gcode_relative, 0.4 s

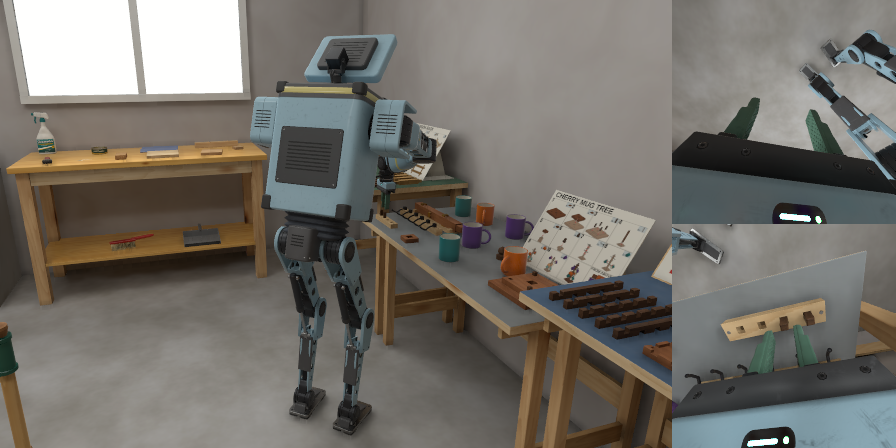R 531 -24 80, 0 1 -100, 70 71 0, 27. L 257 170 147, 0 0 -100, -86 -51 0, 66. Base. Camera -1642 -868 706, 85 43 -29, 45 -89 0

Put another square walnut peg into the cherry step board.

T1 G91 G1 X0.7 Y1.4 Z-10.0
